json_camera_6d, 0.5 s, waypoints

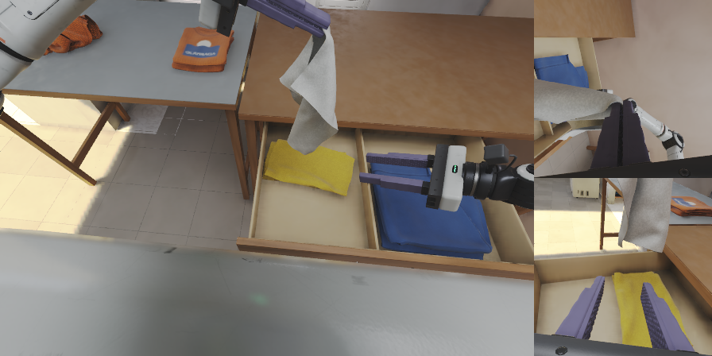R 234 -24 526, -81 -15 57, 45 -77 44, 49. L 77 -229 339, 92 28 27, 37 -43 -82, 2. Base. Head 6 60. Camera 669, 0 -50 -87
{"right": {"position": [0.234, -0.024, 0.526], "rotation": [-0.376, -0.616, -0.693, 0.452, -0.774, 0.443], "gripper": 0.049}, "left": {"position": [0.077, -0.229, 0.339], "rotation": [0.112, -0.860, 0.498, 0.369, -0.430, -0.824], "gripper": 0.002}, "base": [0.000, 0.000, 0.000], "head": [0.098, 1.050]}

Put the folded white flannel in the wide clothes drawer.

{"right": {"position": [0.165, -0.039, 0.532], "rotation": [-0.269, -0.611, -0.745, 0.508, -0.747, 0.429], "gripper": 0.045}, "left": {"position": [0.077, -0.229, 0.339], "rotation": [0.111, -0.860, 0.498, 0.368, -0.430, -0.824], "gripper": 0.003}, "base": [0.000, 0.000, 0.000], "head": [0.097, 1.050]}
